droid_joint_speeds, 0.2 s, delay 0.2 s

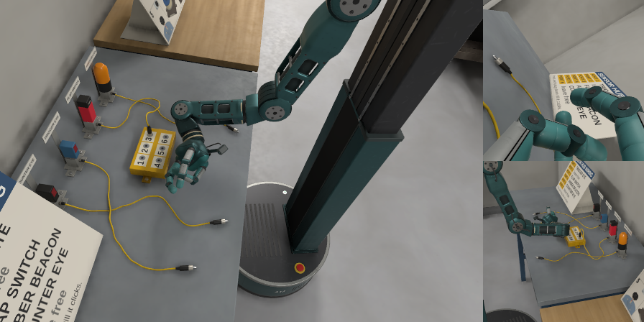R joints 7 9 69 70 -111 -46, 426 200 104, 29 95 10, 81 -30 50, 26, tips 0 29 106, 15 9 153, -15 9 152. Torso joints 751. Base. Camera 409 663 856, -16 -58 -80, -99 10 12

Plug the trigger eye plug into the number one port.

[-0.47, 0.43, -0.20, -0.85, 0.17, -1.14, 0.82, 0.000, 0.000, 0.000, 0.000, 0.000, 0.000, 0.000, 0.000, 0.000, 0.000, 0.000, 0.000, 0.00]
